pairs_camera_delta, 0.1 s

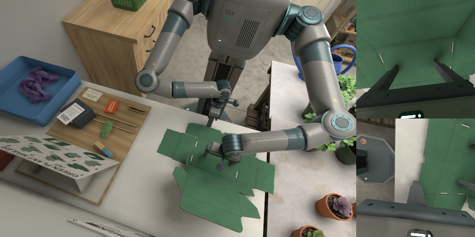R 172 38 1002, -12 66 75, -32 69 -65, 0. L 200 203 899, -1 41 91, -94 -32 14, 120. Base. Camera 875, 5 -53 -85

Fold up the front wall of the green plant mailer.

R: position x=-2 y=-1 z=-13 rotation rx=-0.3 ry=+0.0 rz=+0.1 | L: position x=+3 y=+4 z=+11 rotation rx=+0.7 ry=+0.4 rz=-0.1 grip=+1 | base forward=+0 left=+0 turn_left=+0.0
